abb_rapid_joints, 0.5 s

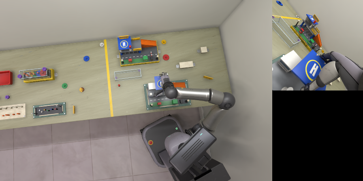R joints 152 36 56 111 -80 -78 84, 466 -92 162, 0 -1 -100, 93 -36 0, 81, tips 14 -14 101, 18 92 103, 3 80 105, -11 83 102. Torso joints 551. Base. Camera 325 167 1319, 15 -7 -99, -46 -89 0
MoveAbsJ [152.1,35.7,55.8,111.3,-79.9,-78.5,84.1], vmax, fine, tool0;
g_MoveTo 80.6;
Set_thumb [13.7,-13.9,101.2];
Set_index [17.6,91.8,103.2];
Set_middle [3.5,80.3,104.9];
Set_ring [-10.9,83.3,102.3];
Set_torso [551.0];
Set_base [0.0,0.0,0.0];

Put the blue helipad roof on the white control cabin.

MoveAbsJ [150.0,27.7,57.8,112.4,-78.8,-76.4,93.0], vmax, fine, tool0;
g_MoveTo 72.3;
Set_thumb [12.1,-9.9,102.3];
Set_index [17.4,86.5,105.4];
Set_middle [3.7,77.6,105.0];
Set_ring [-10.8,80.9,102.8];
Set_base [0.0,0.1,0.0];
